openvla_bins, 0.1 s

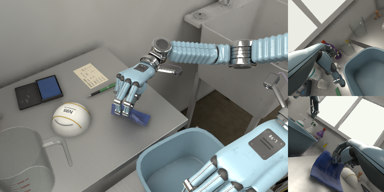R -52 43 746, -29 92 25, -41 12 -90, 0, tips 16 82 125, 25 99 127, 7 99 127, -10 64 58, -22 63 51. L 130 165 455, -1 70 72, 88 -33 33, 108, tips 16 -23 126, 25 -155 127, 7 -155 127, -11 -156 122, -28 -156 103. Camera 1522, 1 -70 -72

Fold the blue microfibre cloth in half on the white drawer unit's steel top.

129 130 133 135 131 125 0 128 128 128 128 128 128 128 128 128 128 128 128 128 128 128 128 128 128 128 128 128 255 128 128 128 128 128 128 128 128 128 128 128 128 128 128 128
